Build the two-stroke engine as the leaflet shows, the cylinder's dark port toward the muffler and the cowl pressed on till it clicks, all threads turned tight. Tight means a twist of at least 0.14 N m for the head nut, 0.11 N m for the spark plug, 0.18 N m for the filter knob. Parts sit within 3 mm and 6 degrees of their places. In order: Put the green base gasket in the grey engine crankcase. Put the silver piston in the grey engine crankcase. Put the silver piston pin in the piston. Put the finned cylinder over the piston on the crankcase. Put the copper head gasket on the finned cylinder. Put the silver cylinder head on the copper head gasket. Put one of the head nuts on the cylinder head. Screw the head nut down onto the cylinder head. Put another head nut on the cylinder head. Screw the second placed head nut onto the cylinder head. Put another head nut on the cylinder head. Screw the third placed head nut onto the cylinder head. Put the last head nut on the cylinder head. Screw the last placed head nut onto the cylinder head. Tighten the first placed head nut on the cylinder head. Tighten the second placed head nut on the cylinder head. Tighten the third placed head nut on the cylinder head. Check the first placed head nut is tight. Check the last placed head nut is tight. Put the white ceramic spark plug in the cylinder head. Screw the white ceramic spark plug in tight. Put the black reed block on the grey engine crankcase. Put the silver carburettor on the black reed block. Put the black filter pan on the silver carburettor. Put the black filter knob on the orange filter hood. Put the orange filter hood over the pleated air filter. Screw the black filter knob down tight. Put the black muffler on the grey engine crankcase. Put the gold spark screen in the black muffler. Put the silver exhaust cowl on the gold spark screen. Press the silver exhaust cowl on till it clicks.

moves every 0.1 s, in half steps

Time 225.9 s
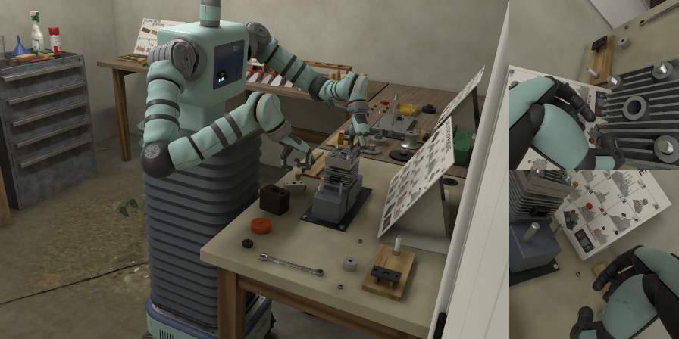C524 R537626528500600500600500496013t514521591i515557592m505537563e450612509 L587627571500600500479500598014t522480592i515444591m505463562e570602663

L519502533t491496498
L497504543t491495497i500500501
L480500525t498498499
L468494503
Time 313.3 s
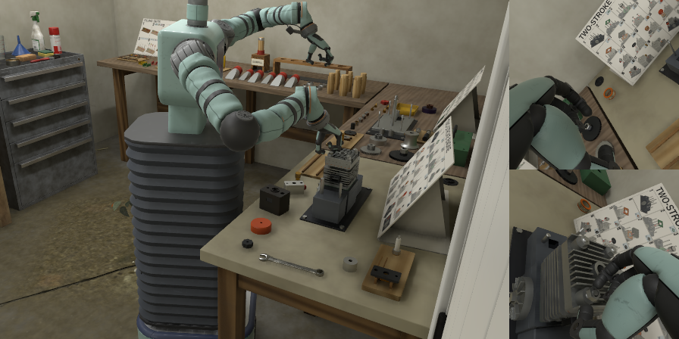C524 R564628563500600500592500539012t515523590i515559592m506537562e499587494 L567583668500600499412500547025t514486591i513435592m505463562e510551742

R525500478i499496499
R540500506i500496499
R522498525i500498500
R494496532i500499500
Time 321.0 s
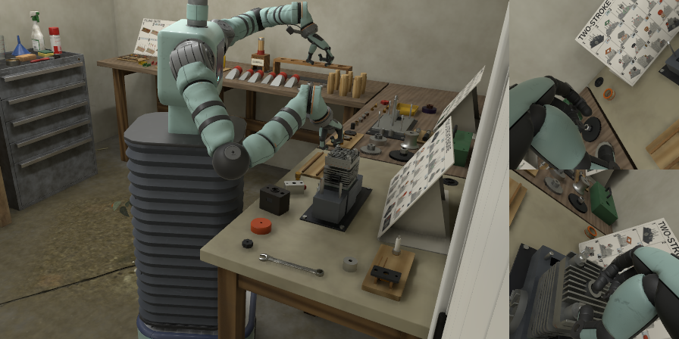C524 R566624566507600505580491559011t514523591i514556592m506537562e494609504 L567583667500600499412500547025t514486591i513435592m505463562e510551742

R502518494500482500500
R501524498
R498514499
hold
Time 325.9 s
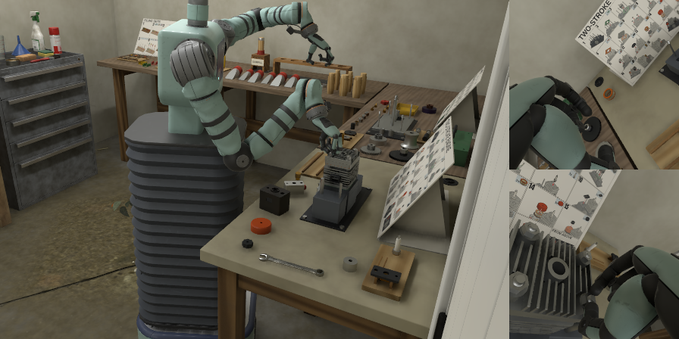C524 R566628565504600493553492415002t511529590i515550592m506538552e497631565 L567583667500600499412500547025t514486591i513435592m505463562e510551742

hold
hold
hold
R500498500
Rt507521486i505481486
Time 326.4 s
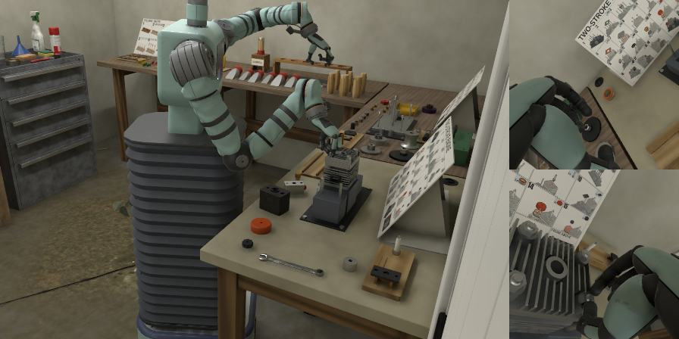C524 R566628564504600493552492415002t513529590i515549592m506538552e496631565 L567583667500600500412500547025t514486591i513435592m505463562e510551741

R499498502500496500500t504511494i502490494
R499500504500490500500t500499500i500499500
Ri500501500
Rt500498500i500502500
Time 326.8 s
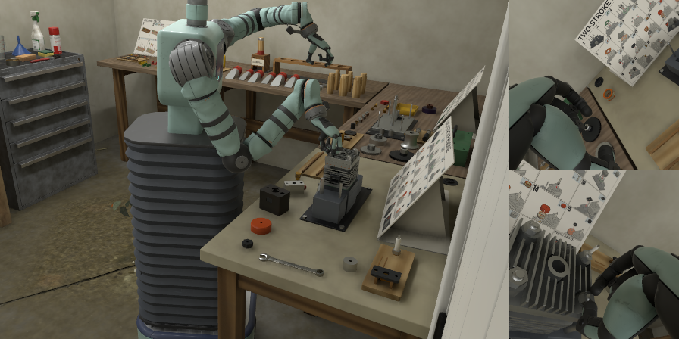C524 R566628565505600493556491418003t513528590i515550592m506538552e496631563 L567583667500600500412500547025t514486591i513435592m505463562e510551741

Rt500497500i500502500
R498500499500502500500t500496500i500503500
Rt500495500i499506499m500499504
Rt501496500m500499505
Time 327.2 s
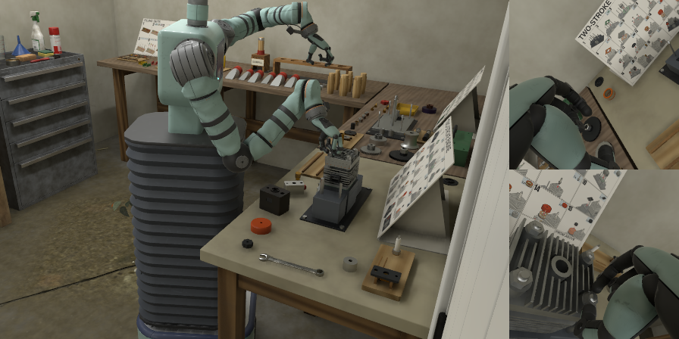C524 R566629565504600493555491417009t513524590i515554591m506538553e496631563 L567583667500600499412500547025t514486591i513435592m505463562e510551742

Ri499503500m500500506
Rm500500505
Ri500499501m500500505
Ri500499500
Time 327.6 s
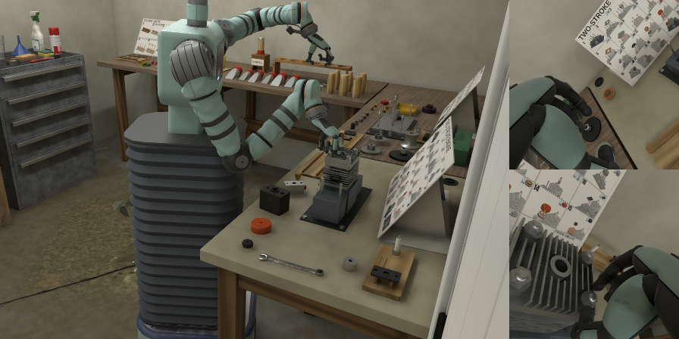C524 R566629565504600493555491417012t514522590i514557592m506537560e496631563 L567583667500600499412500547025t514486591i513435592m505463562e510551741

hold
hold
R499498498501482498500e502502461
R499496498501462498500
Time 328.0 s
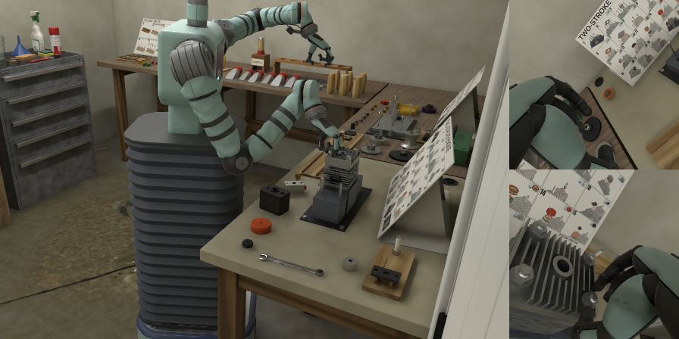C524 R566629565506600493563491423012t514522590i514556591m506537562e496632560 L567583667500600499412500547025t514486591i513435592m505463562e510551741

R499496496500452500500
R499498496500448500500e503488403
R499498498502446501500
R499496498502444501500
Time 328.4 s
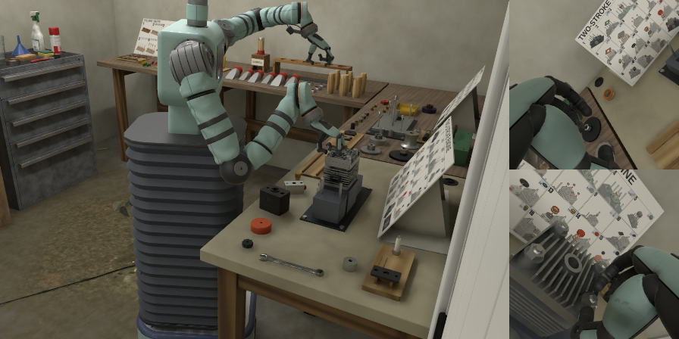C524 R566629565508600495588491453012t514522590i514556591m506537562e496630540 L567583667500600499412500547025t514486591i513435592m505463562e510551741

R499496498502444501500e502458390
R499496498502444501500
R499496498502448501500
R498496499502456501500
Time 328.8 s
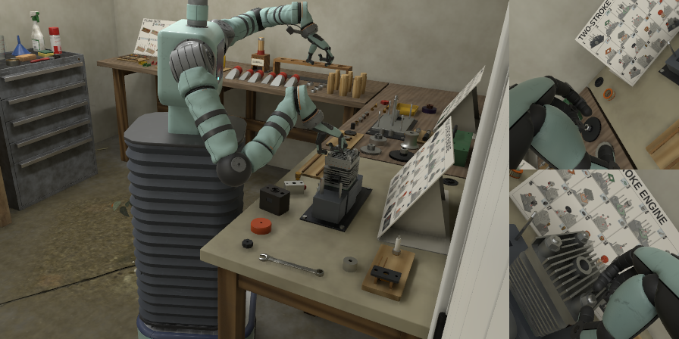C524 R567629565509600498599491491012t514522590i514556591m506537562e495621519 L567583667500600499412500547025t514486591i513435592m505463562e510551742

R498496499502466501500
R498496499502476501500
R498496499500486500500
R498498499
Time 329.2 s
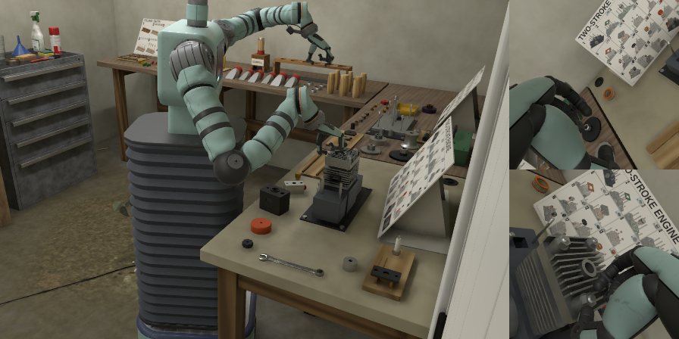C524 R567628565509600500599491506012t514522590i514556591m506537562e494617513 L567583667500600499412500547025t514486591i513435592m505463562e510551741

hold
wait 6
R498496501t501504500i501495500
R498496501502498499500
R498496499502500499500t501504500
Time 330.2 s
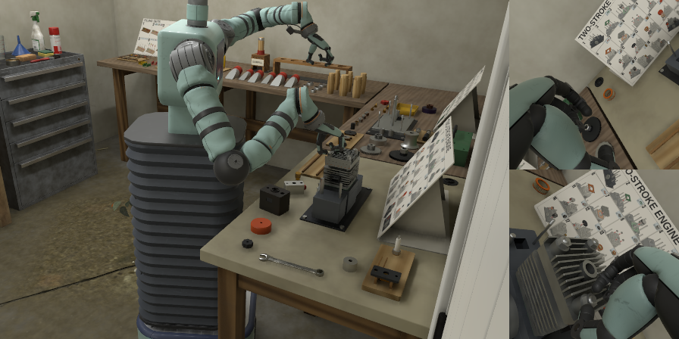C524 R567628565509600501599491507008t514524590i515553592m506537562e494617513 L567583667500600499412500547025t514486591i513435592m505463562e510551741

Rt500503500i500495500
R498498501500500500500i500495500
Rt500502500i500495500
Rt500498500i500499500
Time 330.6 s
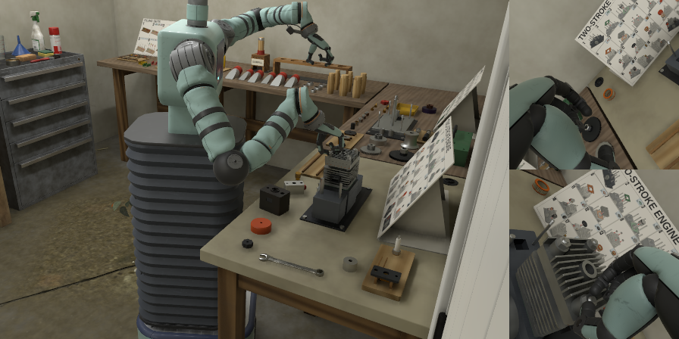C524 R567628565509600501599491506003t515527590i515549592m506537562e494617513 L567583667500600500412500547025t514486591i513435592m505463562e510551741

Rt501507497i502492495m500500499
R496498499t502516491i504484489m500500497
Rt503521487i505480484
R496498499500498500500m500500497
Rt503522486i505478483m500500497
hold
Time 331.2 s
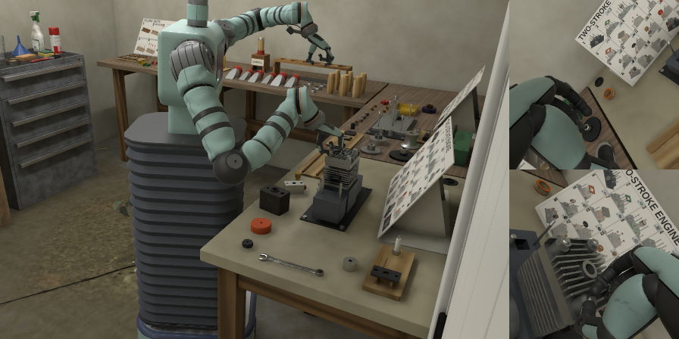C524 R567628565509600501599491507003t515528590i515549592m506537558e494617512 L567583667500600499412500547025t514486591i513435592m505463562e510551742

R498498499m500500497
R498498499500502500500i505477482
R498498499500514500500
R498498499500528500500m500500498
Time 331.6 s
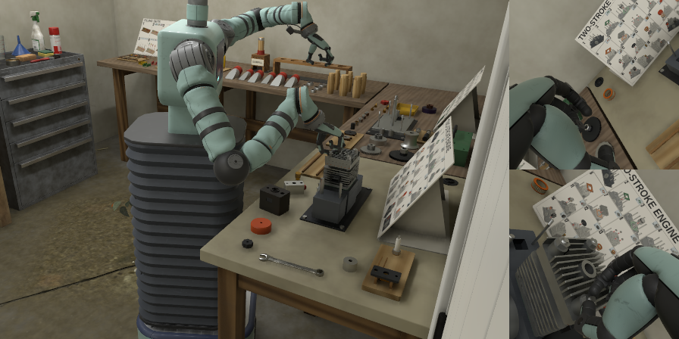C524 R567628565509600501600491503002t514528590i516549593m506537555e494618514 L567583667500600500412500547025t514486591i513435592m505463562e510551741

R496498499500532500500
R496498499500530500500
R496500499500530500500t505522485i505477481m500501498
R496500499500532500500
